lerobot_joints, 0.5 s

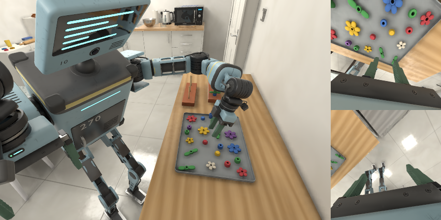R joints 11 139 39 108 137 -86 41, 420 -269 1146, 0 0 -100, 0 -100 0, 110. L joints 123 49 -91 88 -69 94 -97, 518 270 938, -23 -22 -95, 69 -73 0, 40. Torso joints 380. Base. Camera 712 -247 1429, -54 61 -58, 77 64 -5
{"right_j1.pos": 10.7, "right_j2.pos": 139.0, "right_j3.pos": 39.4, "right_j4.pos": 107.6, "right_j5.pos": 137.0, "right_j6.pos": -85.9, "right_j7.pos": 41.0, "right_grip.pos": 100, "left_j1.pos": 122.9, "left_j2.pos": 49.4, "left_j3.pos": -91.4, "left_j4.pos": 88.3, "left_j5.pos": -69.1, "left_j6.pos": 93.9, "left_j7.pos": -96.8, "left_grip.pos": 36, "t1.pos": 379.7, "forward.pos": 0.0, "left.pos": 0.0, "turn_left.pos": 0.0}

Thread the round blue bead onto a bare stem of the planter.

{"right_j1.pos": 10.7, "right_j2.pos": 138.9, "right_j3.pos": 39.3, "right_j4.pos": 107.7, "right_j5.pos": 136.9, "right_j6.pos": -85.9, "right_j7.pos": 41.0, "right_grip.pos": 100, "left_j1.pos": 113.7, "left_j2.pos": 52.5, "left_j3.pos": -91.4, "left_j4.pos": 75.2, "left_j5.pos": -67.4, "left_j6.pos": 87.9, "left_j7.pos": -100.8, "left_grip.pos": 36, "t1.pos": 379.8, "forward.pos": -0.1, "left.pos": 0.0, "turn_left.pos": 0.0}
